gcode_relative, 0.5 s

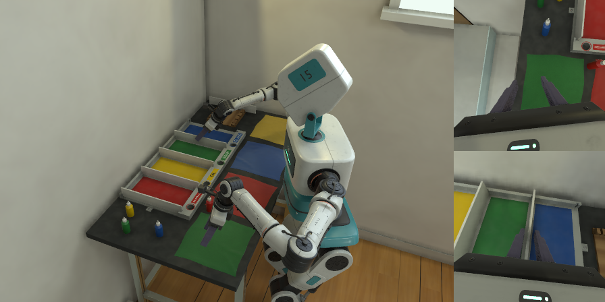R 508 -494 874, 52 -24 -82, -42 -91 0, 26. L 474 254 959, 34 -6 -94, -18 -98 0, 64. Base. Camera 455 1217 2058, -4 -80 -60, -100 5 1

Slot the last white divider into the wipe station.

T1 G91 G1 X-24.7 Y-46.7 Z44.5 A-0.4 B0.5 C-0.1 S26.3
